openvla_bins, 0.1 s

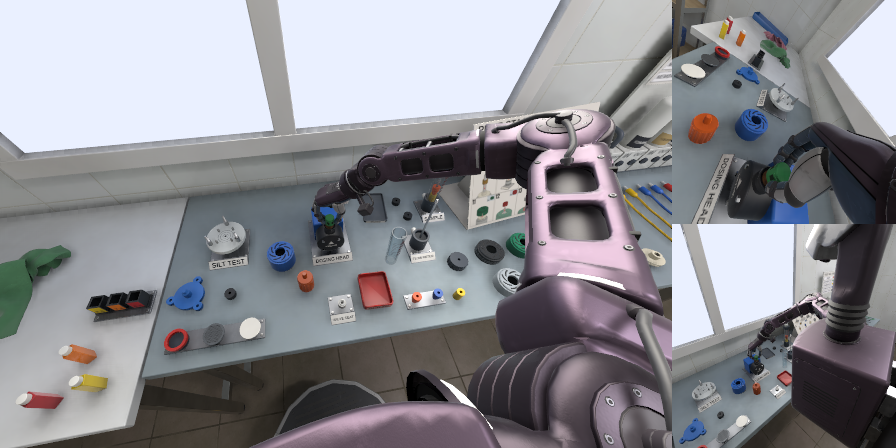R -18 -12 629, 0 61 79, -98 -17 13, 20, tips 13 21 105, 20 52 105, 5 55 106, -8 34 55, -18 33 50. Base. Head -18 52. Camera 619, 0 -61 -79

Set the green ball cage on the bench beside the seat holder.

128 128 128 128 128 128 7 129 130 127 128 128 128 128 127 127 128 128 127 128 128 126 128 128 128 128 128
